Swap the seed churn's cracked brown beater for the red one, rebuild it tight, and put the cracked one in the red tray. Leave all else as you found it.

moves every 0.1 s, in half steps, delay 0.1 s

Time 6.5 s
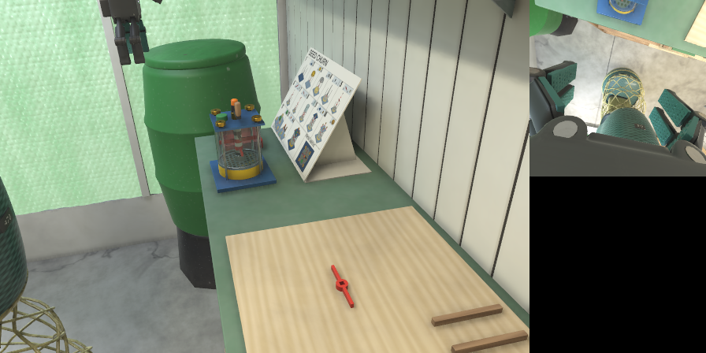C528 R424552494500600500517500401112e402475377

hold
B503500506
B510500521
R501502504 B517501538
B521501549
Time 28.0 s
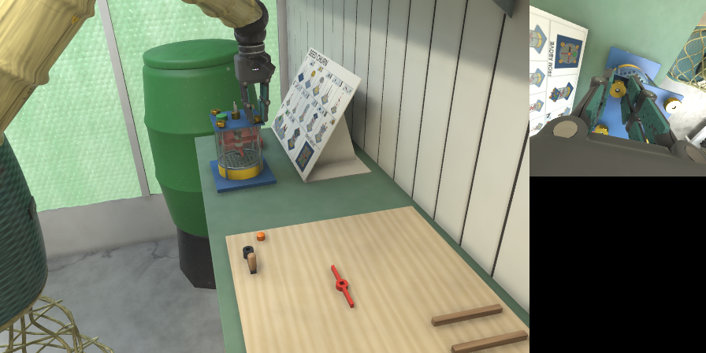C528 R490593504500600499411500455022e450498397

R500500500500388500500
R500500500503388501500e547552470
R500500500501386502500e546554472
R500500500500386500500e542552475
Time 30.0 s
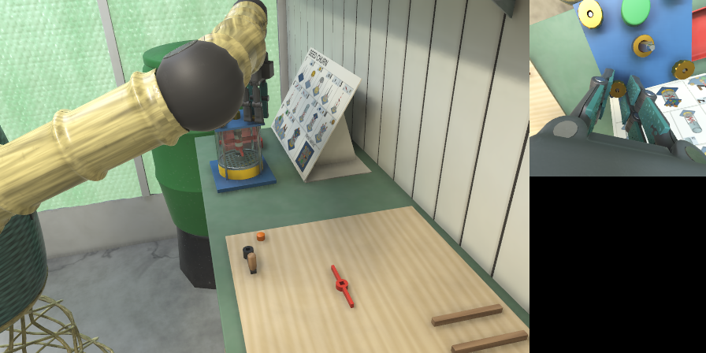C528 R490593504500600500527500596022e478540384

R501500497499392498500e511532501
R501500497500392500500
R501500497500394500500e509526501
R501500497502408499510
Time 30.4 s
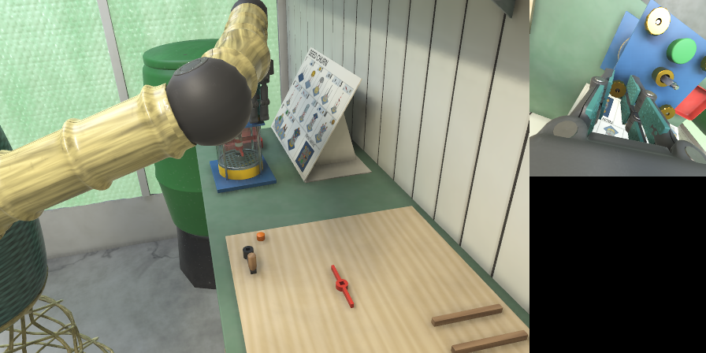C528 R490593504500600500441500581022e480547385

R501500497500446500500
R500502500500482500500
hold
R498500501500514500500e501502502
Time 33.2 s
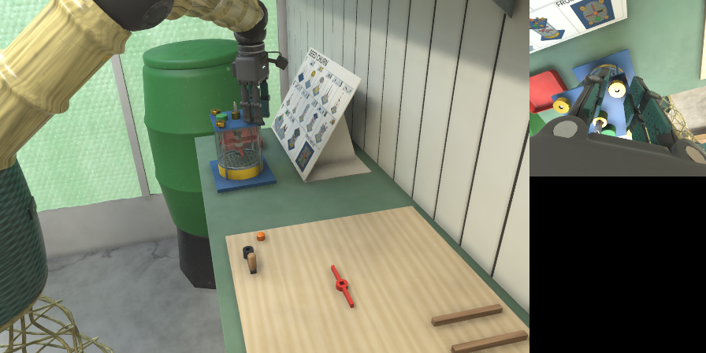C528 R490593504500600499453499412032e459508391

R498498501500612500500
R498498501500612500500e454456528
R500498500500590500500
R500500500500546500500
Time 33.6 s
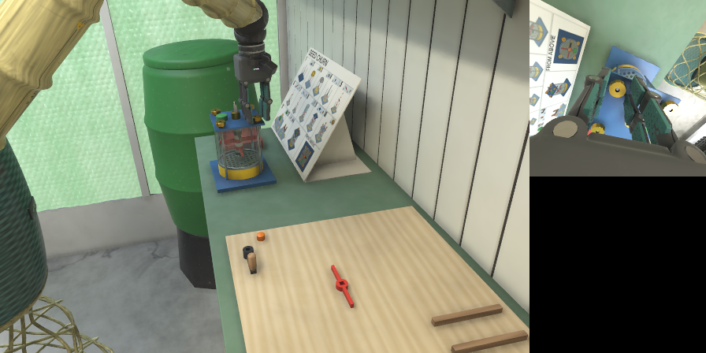C528 R490593504500600499403499475032e449498397

hold
hold
R500500500500500500485
hold
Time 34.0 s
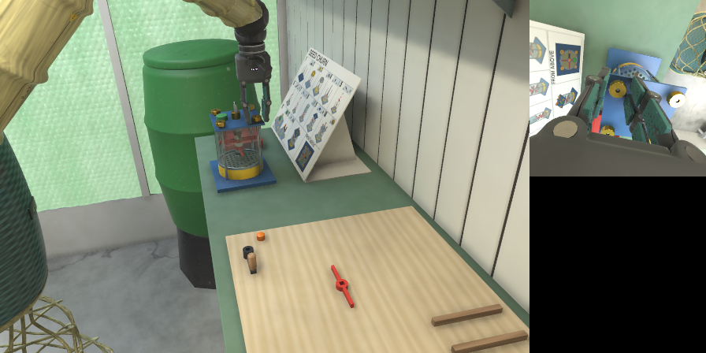C528 R490593504500600500401500486032e447496399

hold
hold
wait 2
R498500501500454500490e523520482
R500500500500406500500
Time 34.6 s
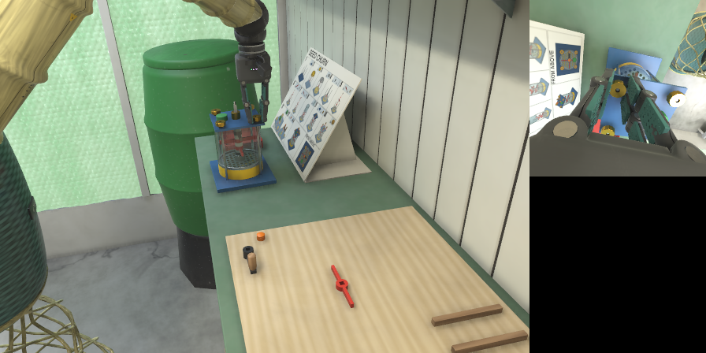C528 R490593504500600499401500483022e448497398

R500500500502388499500e549548465
R500500500502388499500
R500500500501386502500e548550472
R500500500501386502500e546552474
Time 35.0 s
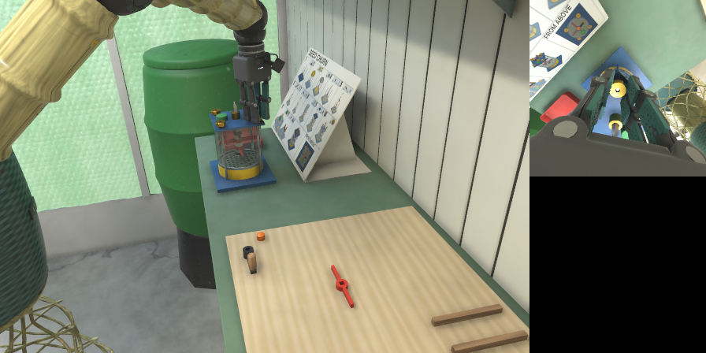C528 R490593504500600499436500423022e455504393

R500500500501388502500e541550476
R500500500500388500500e536548482
R500500500500386500500
R500500500500388500500e531546486
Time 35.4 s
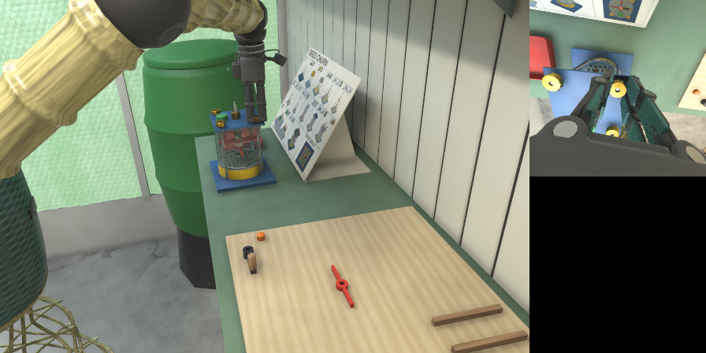C528 R490593504500600500515499401022e464514388

R499500498500390500500
R499500498500392500500e526544489
R499500498500392500500
R499500498500394500500e523542492
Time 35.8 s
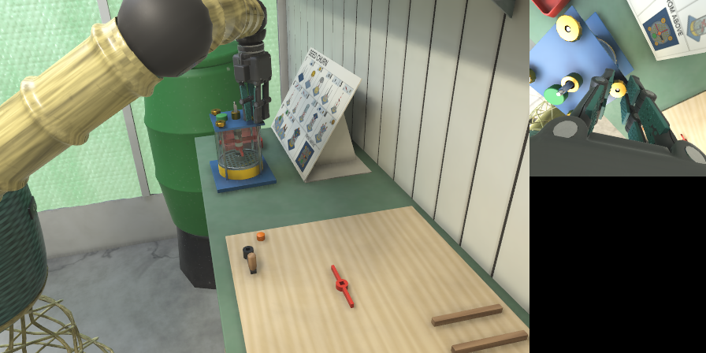C528 R490593504501600500583499444022e470523386

R499500498500394500500
R499500498500394500500e519538494
R499500498500394500500
R501500497500392500500e518538496
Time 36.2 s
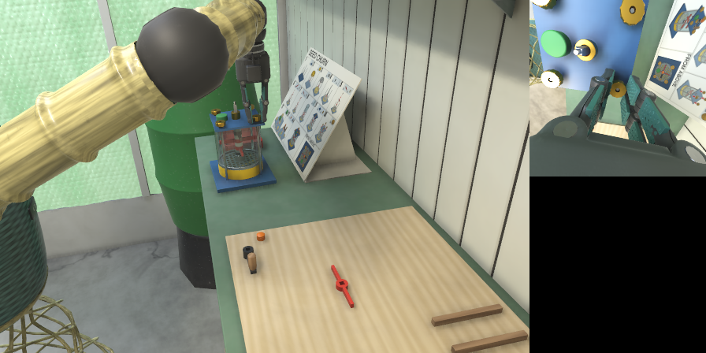C528 R490593504500600500598500520022e474531385

R501500497500392500500
R501500497500394500500e515536499
R501500497500394500500
R501500497500394500500e513532500
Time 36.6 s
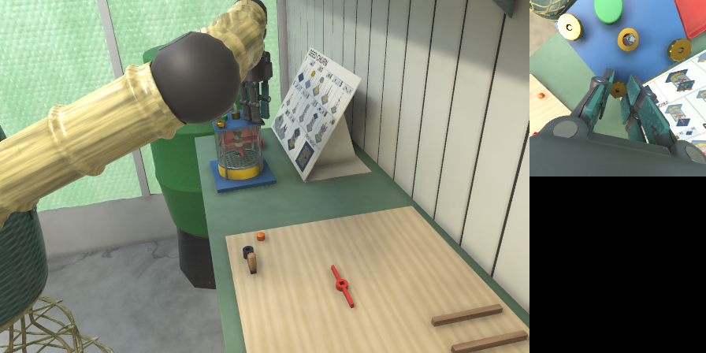C528 R490593504500600500554500584022e477539384

R501500497500394500500e513532500
R501500497500392500500e511530501
R501500497500392500500e509528501
R501500497500394500500
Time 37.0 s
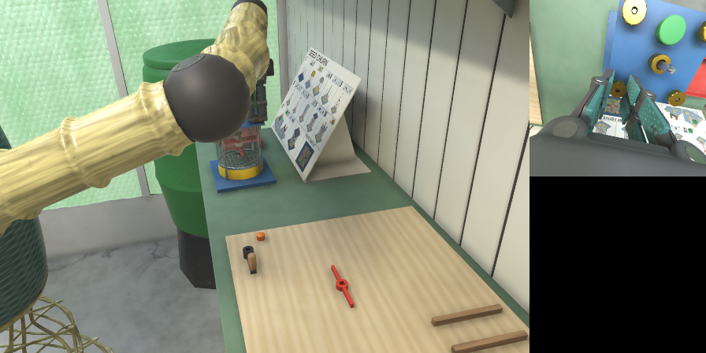C528 R490593504500600500468500595022e480547384

R501500497500408500510e508524497
R501500497500446500500
hold
hold
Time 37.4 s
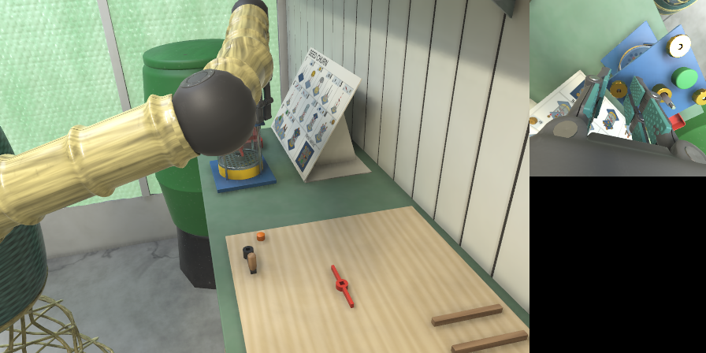C528 R490593504499600500424500566032e481550385

R497500503500514500500
R498500501500552500500e497488497
R500500500500588500500
R498498501500604500500e492476494
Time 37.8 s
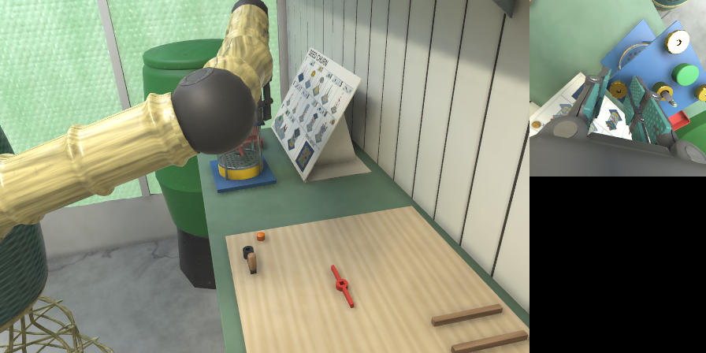C528 R490593504499600500436500577032e481549384

R498498501500608500500
R500500500500608500500e491474499
R500498500500606500500
R498498501500606500500e489472499
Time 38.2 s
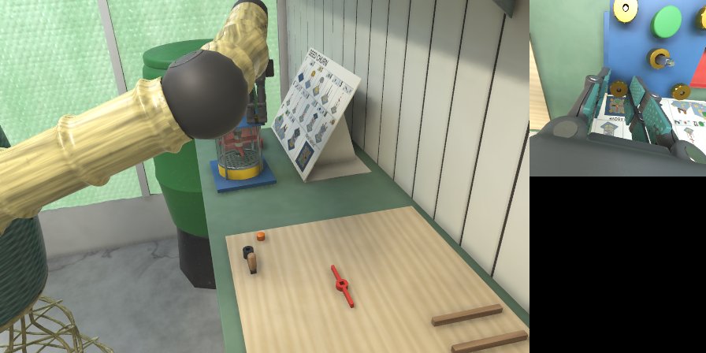C528 R490593504500600500509500600032e479543384

R498498501500606500500e490474501
R500500500500608500500
R500500500500608500500e486468502
R498498501500606500500
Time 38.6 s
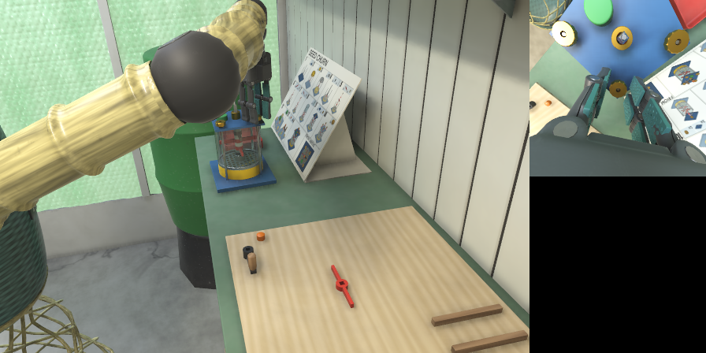C528 R490593504500600500578500563032e476536384

R500500500500606500500e484468503
R501498502500606500500
R500500500500606500500e483466506
R498498501500606500500
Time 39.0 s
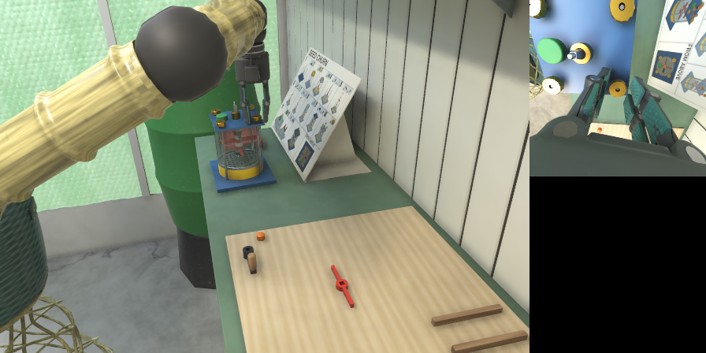C528 R490593504500600500599500489032e472528385

R498498501501608502500e479464507
R500498500500608500500e479466507
R500498500500610500500
R498500501500610500500e472458511
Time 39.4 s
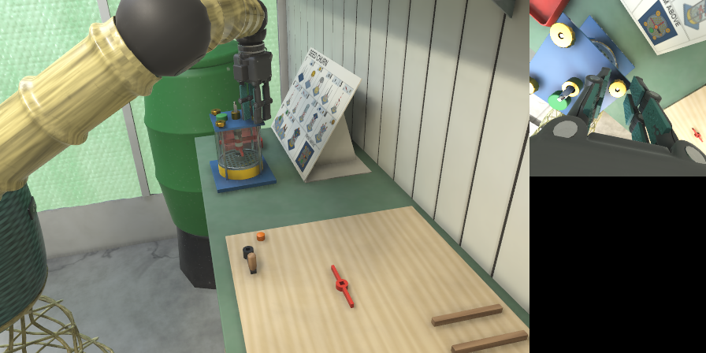C528 R490593504500600500553499415032e466518387

R499498503500612500500
R500498500500612500500e469458514
R500498500500612500500
R500500500500612500500e464456518
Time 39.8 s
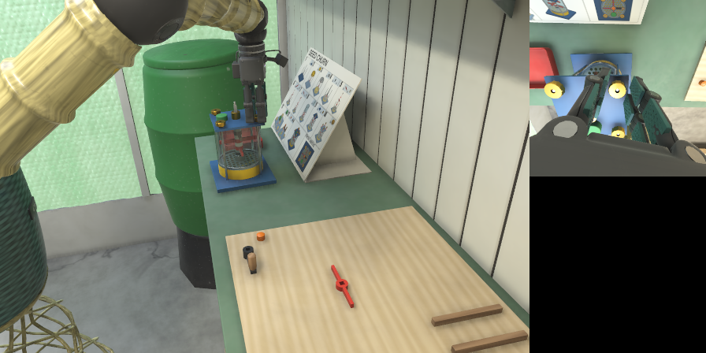C528 R490593504500600499482499402032e461511390

R498498501500612500500
R498500501500612500500e459456524
R500498500500612500500
R500498500500590500500e461466523
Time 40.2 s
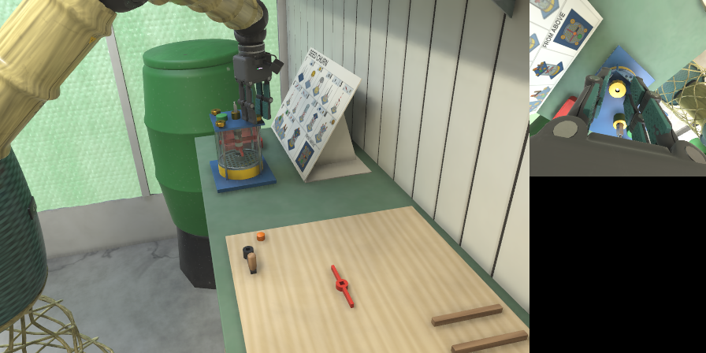C528 R490593504500600499410499457032e450499397

R498498501500546500500
R500500500
hold
R500500500500500500485
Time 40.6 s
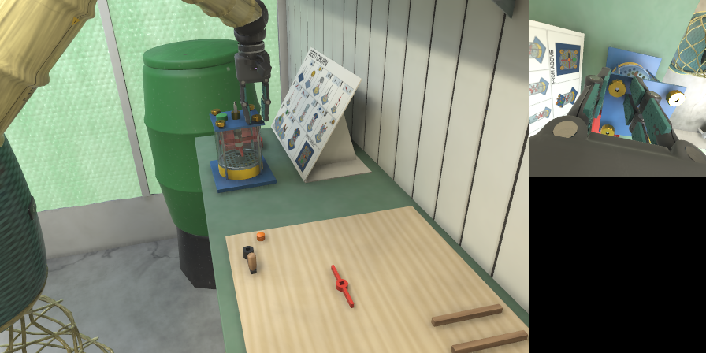C528 R490593504500600500401499487032e448497398

hold
hold
hold
hold
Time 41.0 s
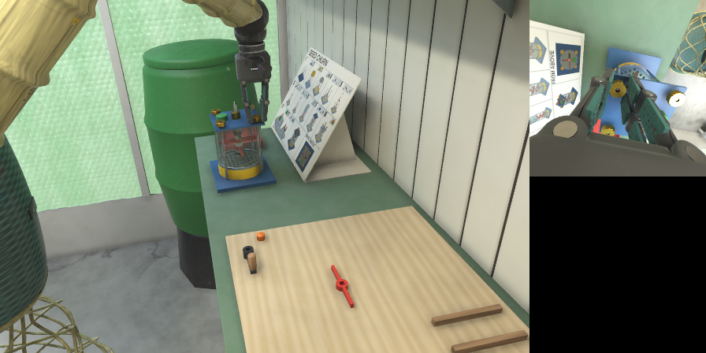C528 R490593504500600500401499487022e448497398

R498500501500500500491
hold
hold
R500500500500452500500e522518484
